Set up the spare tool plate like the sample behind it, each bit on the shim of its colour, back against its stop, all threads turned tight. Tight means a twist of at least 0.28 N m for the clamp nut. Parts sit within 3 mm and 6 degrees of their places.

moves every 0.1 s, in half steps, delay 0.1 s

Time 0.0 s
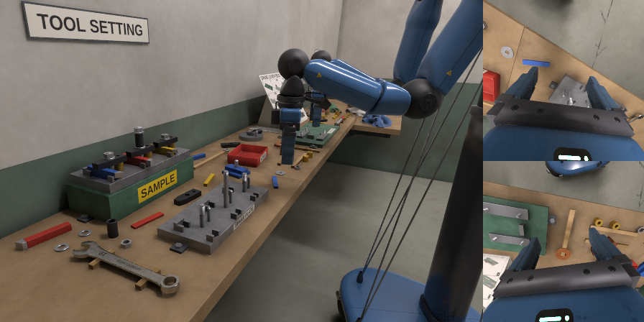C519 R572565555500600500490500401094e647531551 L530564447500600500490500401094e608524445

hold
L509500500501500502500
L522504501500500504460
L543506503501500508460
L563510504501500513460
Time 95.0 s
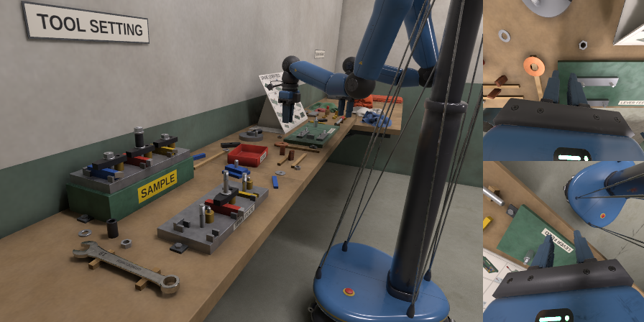C519 R625570627500600500545500411040e692518586 L551570586500600500560500580020e600523524

B497454501
B497457500
B497459500
B498461500
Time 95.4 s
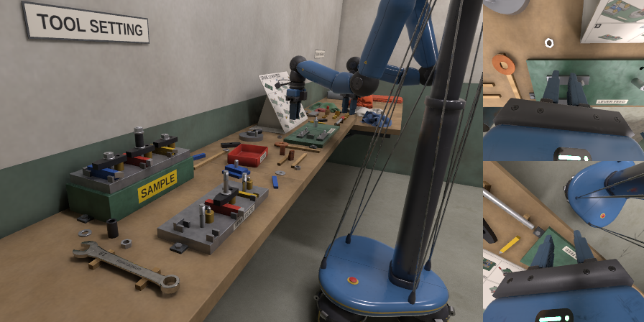C519 R634570644500600500545500411040e703518603 L561570603500600500560500580020e610523542

B498463500
B498466500
B498468500
B498471500
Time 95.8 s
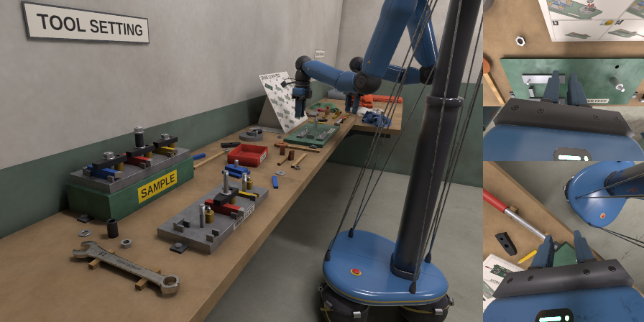C519 R643570659500600500545500411040e711518617 L569570618500600500560500580020e618523556

B498474500
B499477500
B499480500
B499483501
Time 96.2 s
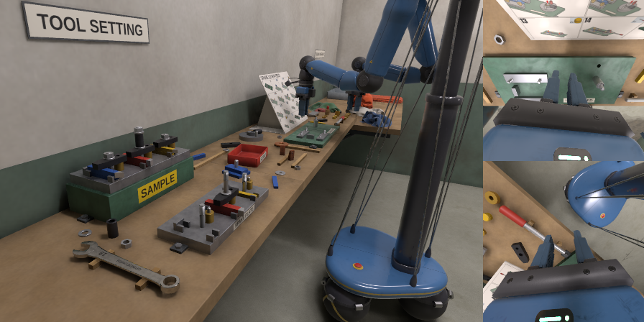C519 R649570669500600500545500411040e716518628 L575570628500600500560500580020e624523566

B499487501
B499490500
B499492499
hold
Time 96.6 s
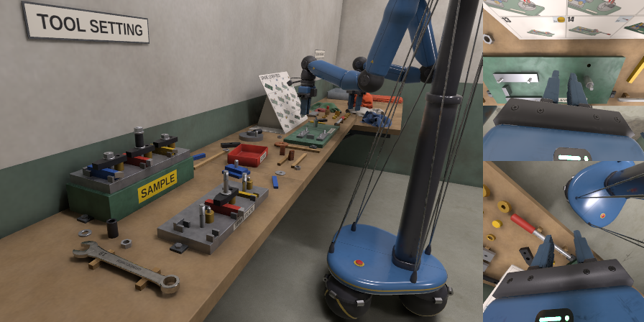C519 R651570674500600500545500411040e719518633 L577570633500600500560500580020e627523572

B500498500
hold
hold
hold
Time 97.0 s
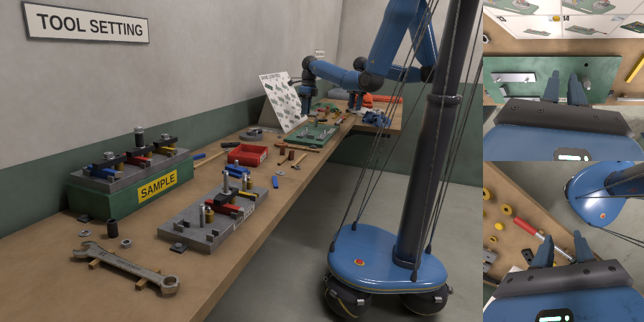C519 R652570675500600500545500411040e720518634 L578570634500600500560500580020e628523573

hold
hold
L506494509
L511490523
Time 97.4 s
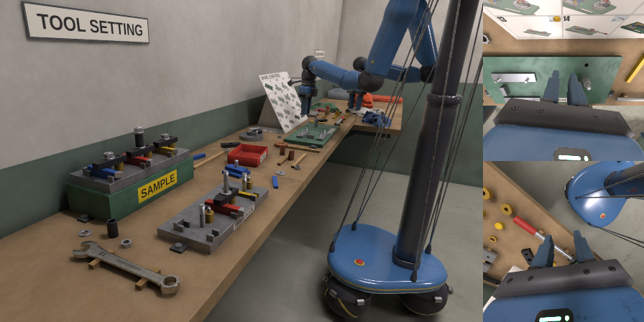C519 R652570675500600500545500411040e720518634 L578570634500600500560500580020e628523573

L522492546
L532496567
L543502587
L550508600
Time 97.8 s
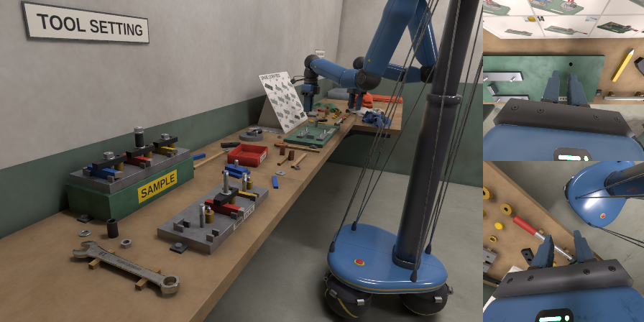C519 R652570675500600500545500411040e720518634 L584569646500600500560500580020e627522578

L553512605
L553514602
L548518595
L540522584
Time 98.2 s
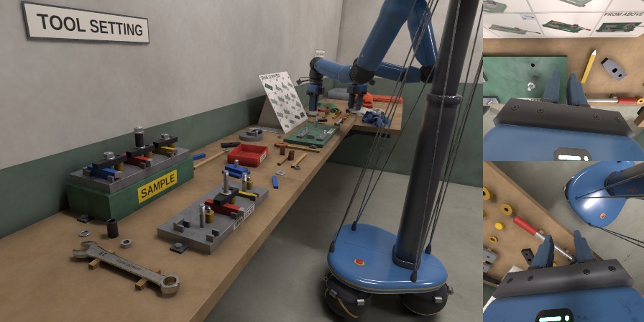C519 R652570675500600500545500411040e720518634 L596572668500600499560501580020e626516593

L530528563
L522534543
L511530523
L503520506
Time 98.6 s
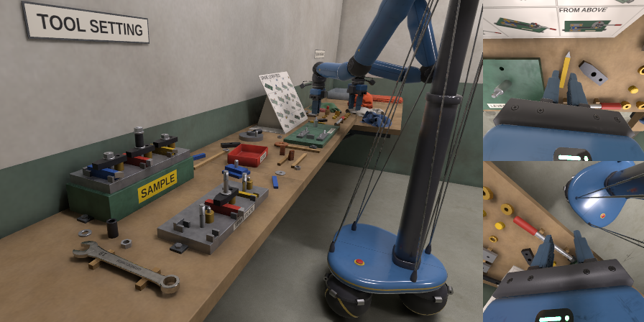C519 R652570675500600500545500411040e720518634 L602578681500600499560501580020e626510605

L499510499
L499504499
L500500500500502500500
L500500500
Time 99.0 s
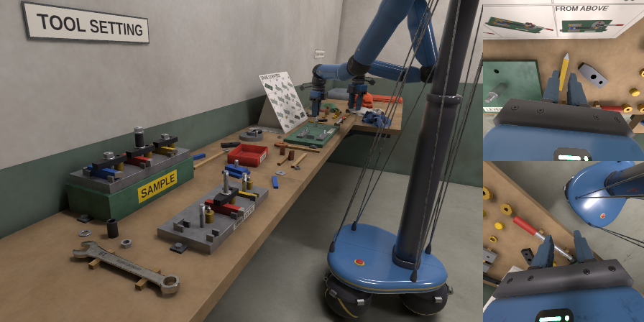C519 R652570675500600500545500411040e720518634 L602580681500600500560500580020e626509606

hold
hold
hold
L500510500
L500524500
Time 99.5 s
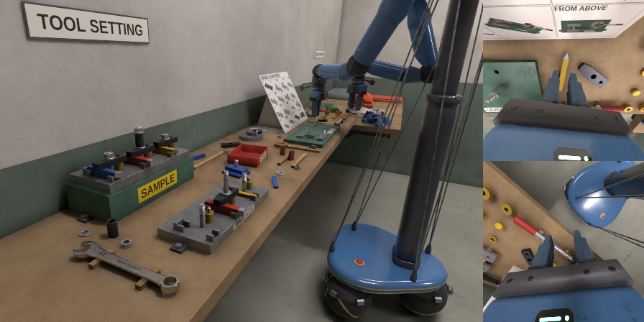C519 R652570675500600500545500411040e720518634 L602581681500600500561500579020e626509606

L499536501
L499540501
L499532501
L500520500
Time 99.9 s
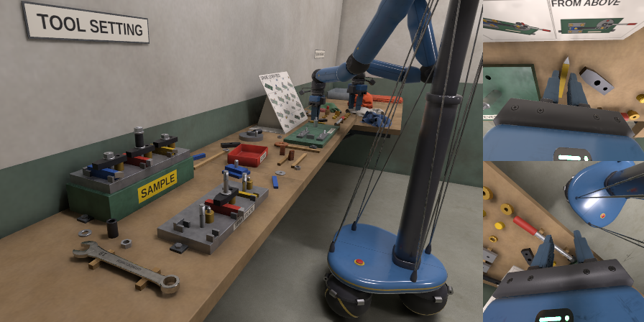C519 R652570675500600500545500411040e720518634 L602588681500600499561500579020e625507608

L500508500
hold
hold
L500500500500500500488
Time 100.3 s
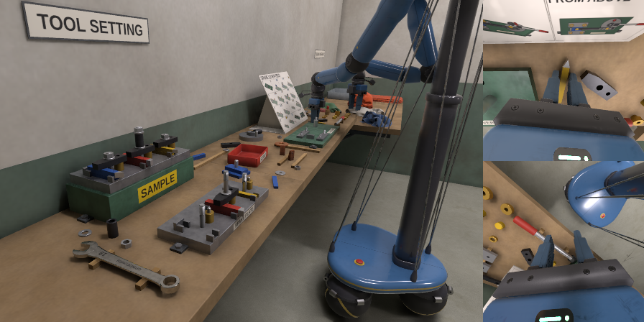C519 R652570675500600500545500411040e720518634 L602590681500600500561500579020e625507609

hold
hold
hold
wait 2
L501486499500500500496
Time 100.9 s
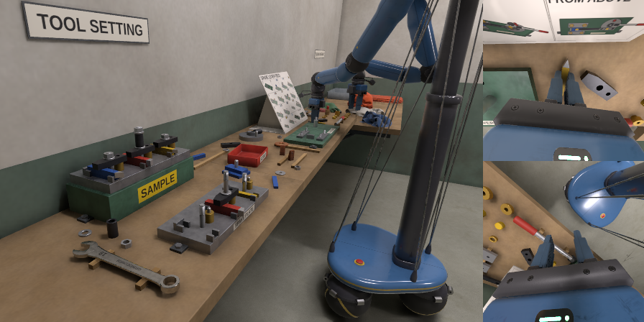C519 R652570675500600500545500411040e720518634 L602591681500600500561500579012e625507609

L501474499500498500500
L501464496500492500500
L503460486500484500500
L506454472500462500500
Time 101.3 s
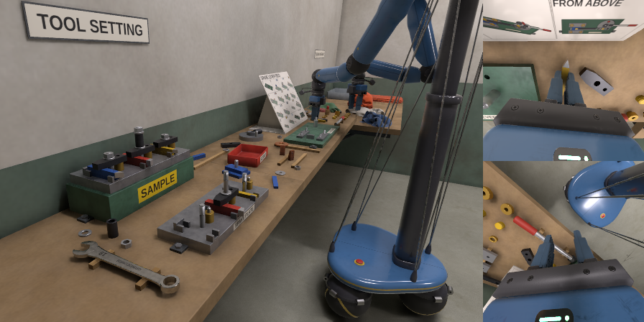C519 R652570675500600500545500411040e720518634 L602586681500600500559500581011e625508607

L509452455500438500500
L512458446500424500500
L512466446499418499500
L510474456499426499500
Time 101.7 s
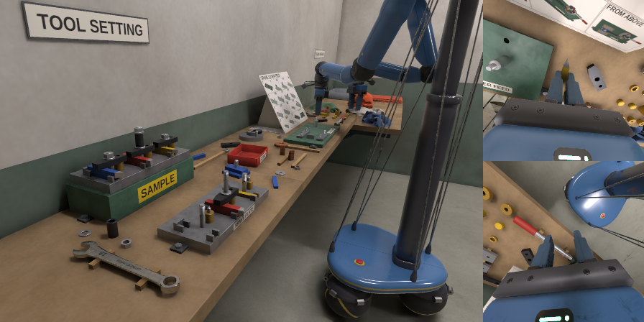C519 R652570675500600500545500411040e720518634 L604576672500600501521500598011e628515596

L507480465500438500500
L506484469500446500500
R499500501 L506486469499446499500
R489500506 L506484463499432499500
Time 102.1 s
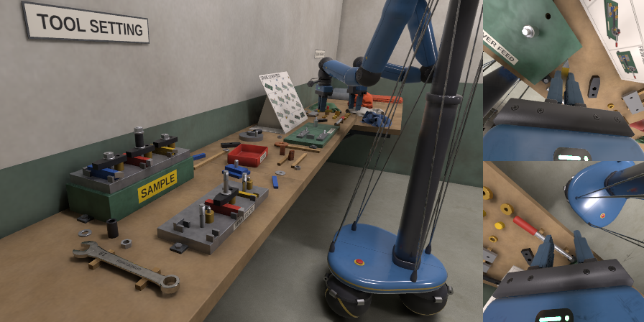C519 R652570675500600500545500411040e720518634 L605571664500600501472499596011e631519588

R474500514 L508480456500418500500
R452502525 L506480452500412500500
R427504537 L503482452499410499500
R408506548 L501484452499410499500
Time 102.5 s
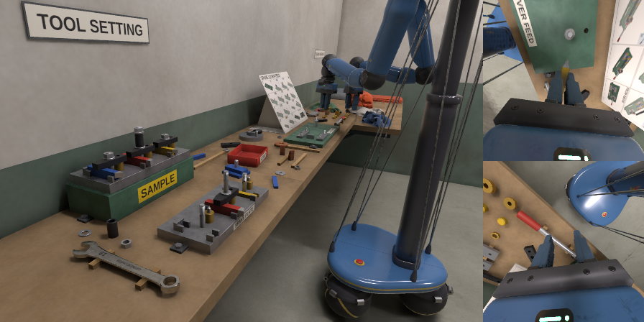C519 R646570678500600500545500411040e714520638 L607567655500600501423499564011e633522580

R398508555 L498486452500410500500
R399514554 L495490452500410500500
R409518547 L493492450499414499500
R433526535 L495492455499424499500
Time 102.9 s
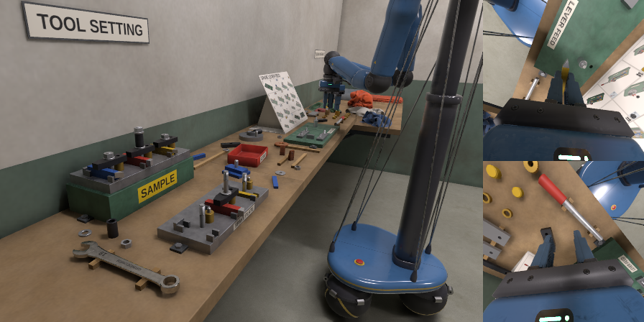C519 R625573690501600500545499411040e693525651 L606564644500600501400500501011e635524571

R456532524 L495494460500434500500
R477530511 L493498467500446500500
R493522504 L492498472500454500500
L491498465499448501500
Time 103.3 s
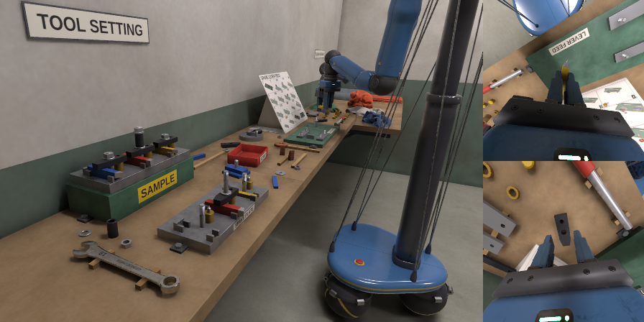C519 R614579696501600500545499411040e683525657 L605563635500600500412501452011e637525565

R501502499 L488500456499438501500
R501500499 L488500456500440500500
L488498459500450500500
L492500469500464500500
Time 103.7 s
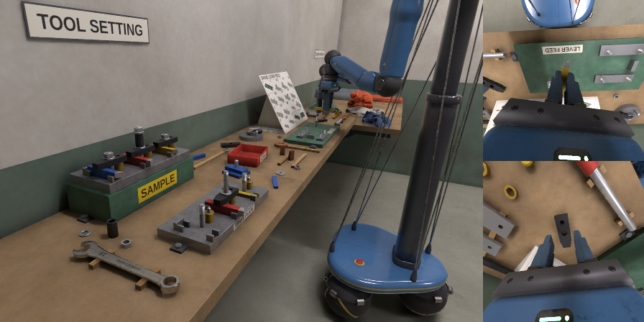C519 R614581696500600500545500411040e683525656 L602563627500600500440500420011e640525559

L495500483500480500500
L497498491500492500500
hold
hold
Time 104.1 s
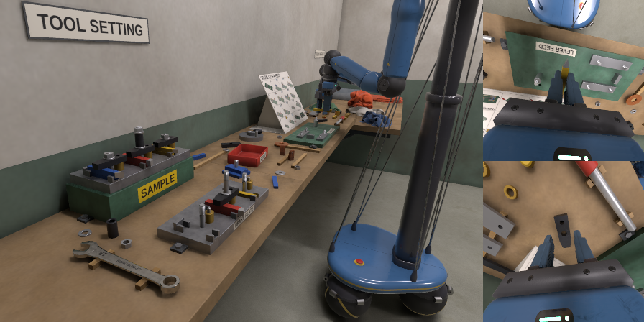C519 R614581696500600500545500411040e683525656 L601563622500600500456500410011e641525556

L501500501
R500500500
R499512499
R499524499
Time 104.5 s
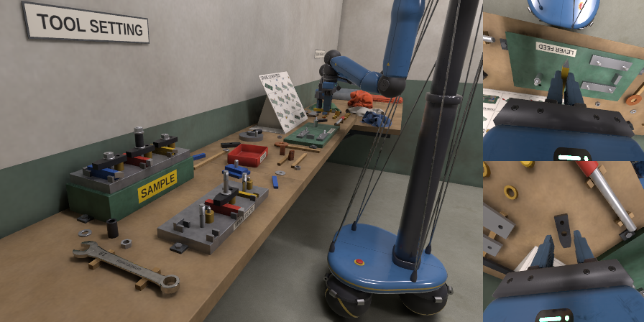C519 R614581696500600500545500411040e683525656 L601563622500600500456500410011e641525556

R501536499500502500500
R500542500
R500534500
R499520499
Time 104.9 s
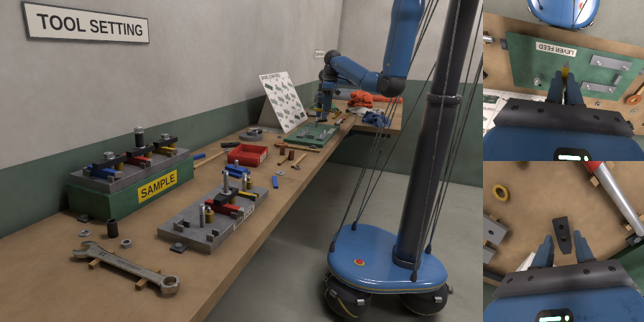C519 R614588696500600500544500410040e683525656 L601563622500600500456500410011e641525556

R501510499
hold
hold
R500498500500500500482
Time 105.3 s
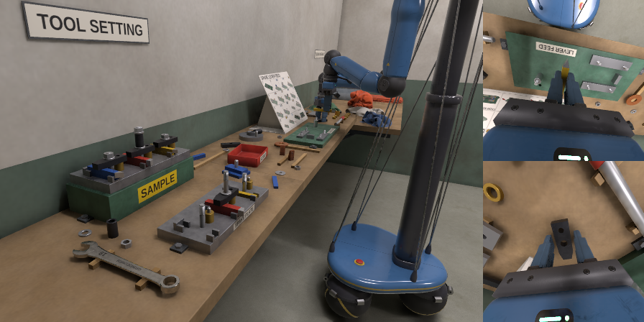C519 R614591696500600500544500410040e683525656 L601563622500600500456500410011e641525556

hold
hold
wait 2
R500500500
hold
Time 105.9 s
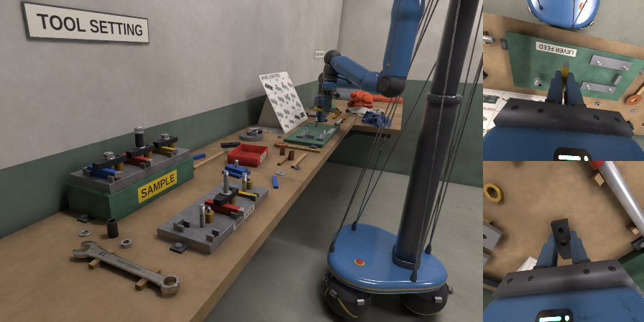C519 R614591696500600500544500410027e683525656 L601563622500600500456500410011e641525556

R500500500500500500491
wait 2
R500488500
R500474500
R501460496501496501500
R503452489500490500500
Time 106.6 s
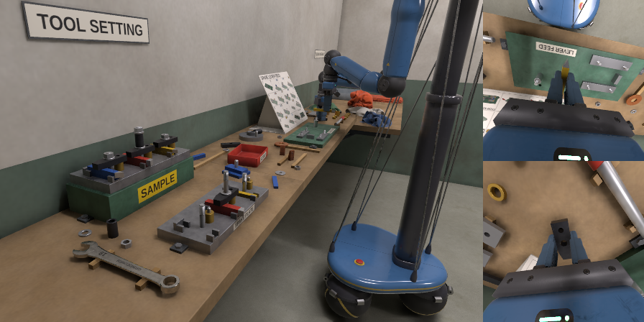C519 R614588696500600500544500410027e683525656 L601563622500600500456500410011e641525556

R509442475500476500500
R513438465500462500500
R513450462500460500500
R510462468500464500500
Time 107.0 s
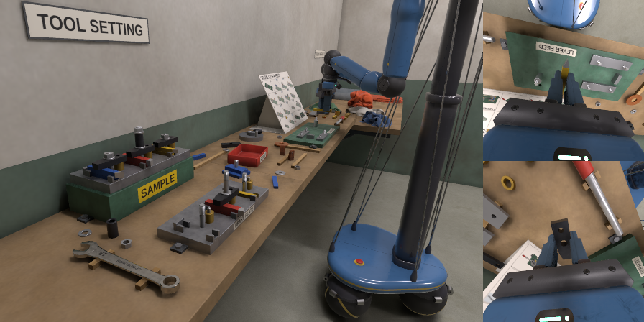C519 R615577691500600500559500419027e687525654 L601563622500600500456500410011e641525556

R510468470499466499500
R510470470499466499500
R512468466500464500500
R513464465500464500500
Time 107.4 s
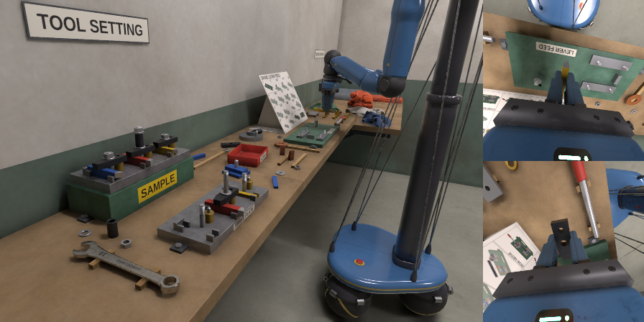C519 R618569684500600500579500438027e690525653 L601563622500600500456500410011e641525556

R510472470500474500500
R506482480500484500500
R503490492
hold
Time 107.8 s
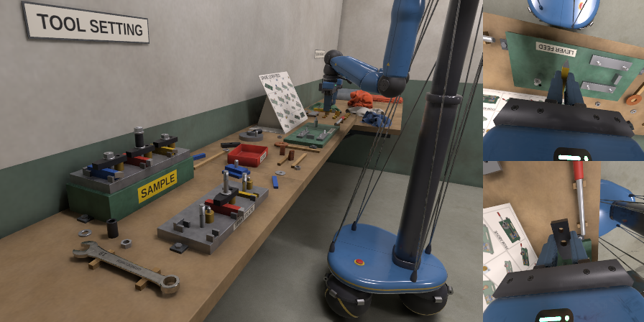C519 R620563677500600501590500456027e693525652 L601563622500600500456500410011e641525556

hold
hold
B500502500
B500506500
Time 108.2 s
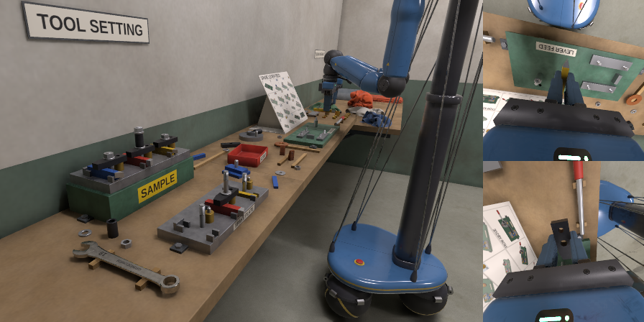C519 R620563677500600500590500456027e693525652 L601563622500600500456500410011e641525556

L499498499500498500500 B500510500
R499498496500500500500 B500514500
R499498496 B500519500
B500523500
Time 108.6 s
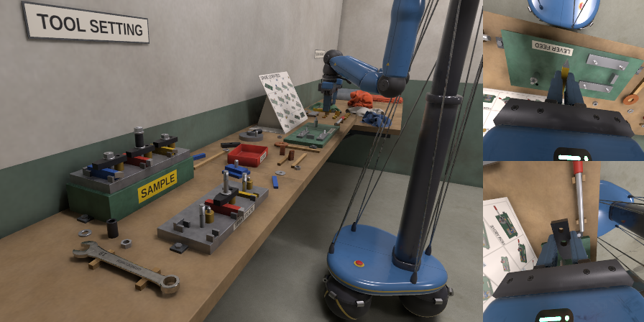C519 R618563674500600500590500456027e691525648 L599563619500600500456500410011e640525553

B500526500
B500529500
B500533500
B500537500
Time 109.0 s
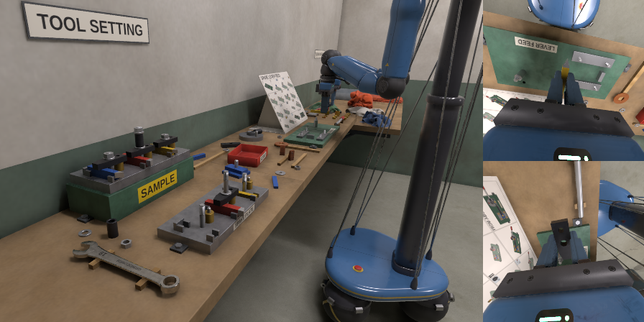C519 R613563664500600500590500456027e686525638 L594563608500600500457500410011e635525543

B500540499
B500543499
B500546500
B500549500
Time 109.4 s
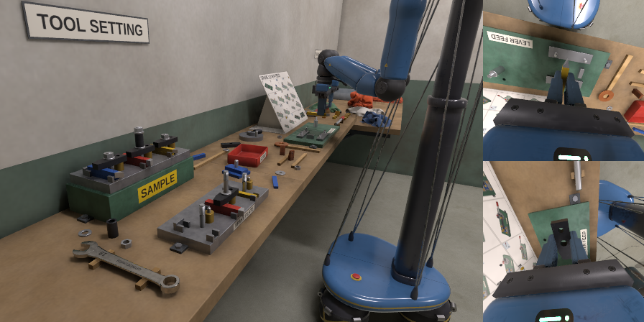C519 R606563648500600500590500456027e679525623 L586563593500600500456500410011e627525527

B500551500
B500553500
B500555500
B500557500
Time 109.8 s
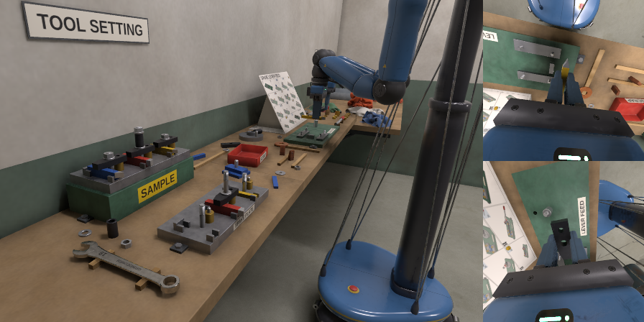C519 R596563628500600500590500456027e669525602 L577563573500600500456500410011e617525507

B500559500
B500561499
B500562499
B500562500
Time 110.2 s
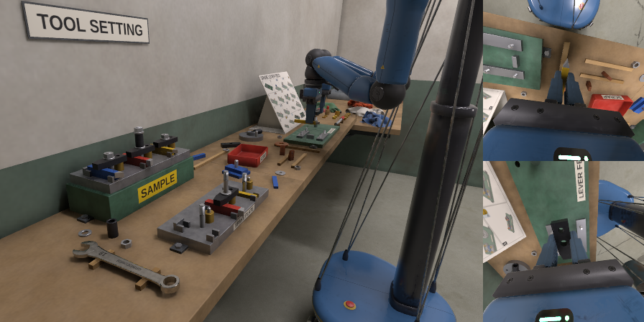C519 R585563605500600500590500456027e657525579 L565563549500600500456500410011e606525484

B500563500
B500563500
B500563500
B500563500
